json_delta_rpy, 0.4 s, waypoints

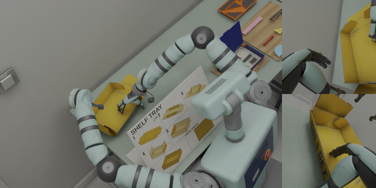R 564 -7 867, -13 1 -99, 74 67 -9, 81, tips 13 -11 103, 18 90 104, 4 96 103. L 696 134 978, 7 14 -99, -63 78 6, 66, tips 13 0 104, 18 -78 105, 3 -78 105. Base. Camera -53 661 2340, 36 -43 -83, -82 -57 -6

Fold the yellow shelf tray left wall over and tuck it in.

{"right": {"position": {"x": 0.9, "y": 1.3, "z": -0.5}, "rotation": {"roll": -0.1, "pitch": 0.0, "yaw": 0.0}, "thumb": {"thumb_x": 0.0, "thumb_y": -0.3, "thumb_z": -0.1}, "index": {"index_x": -0.1, "index_y": -0.2, "index_z": 0.0}, "middle": {"middle_x": -0.3, "middle_y": -12.2, "middle_z": 3.3}}, "left": {"position": {"x": 0.7, "y": 1.2, "z": -1.7}, "rotation": {"roll": -0.1, "pitch": 0.0, "yaw": 0.0}, "thumb": {"thumb_x": 0.1, "thumb_y": -0.1, "thumb_z": 0.0}, "index": {"index_x": 0.0, "index_y": -0.2, "index_z": 0.0}, "middle": {"middle_x": 0.0, "middle_y": -0.2, "middle_z": 0.0}}, "base": {"forward": 0.2, "left": 0.1, "turn_left": 0.0}}
